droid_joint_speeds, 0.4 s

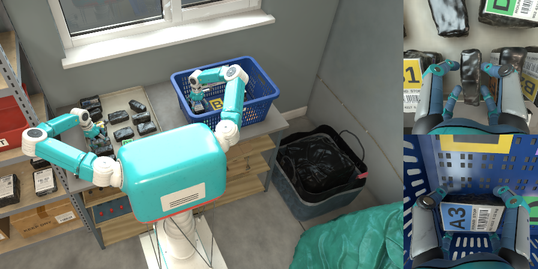R joints 101 57 -116 83 -66 59 78, 541 -316 34, 0 0 -100, -73 69 0, 103, tips 0 -60 124, 58 0 123, 0 57 123, -57 0 124. L joints 93 73 -97 106 -71 59 -91, 460 270 64, 0 -24 -97, -72 -68 17, 54, tips 0 33 123, 35 0 124, 0 -34 124, -34 0 124. Torso joints 335. Base. Camera -848 212 1447, 62 -25 -75, -37 -93 0

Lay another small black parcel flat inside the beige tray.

[0.08, 0.05, 0.02, 0.03, 0.03, 0.09, 0.00, 0.02, 0.000, -0.023, -0.003, 0.026, 0.000, 0.000, 0.000, 0.025, 0.000, -0.028, 0.000, 0.000, 0.06, 0.04, 0.04, 0.02, 0.05, 0.08, 0.01, 0.70, 0.000, -0.024, -0.009, -0.042, 0.000, -0.014, 0.000, 0.042, -0.015, 0.042, 0.000, -0.014, 0.000, 0.000, 0.000, 0.000]
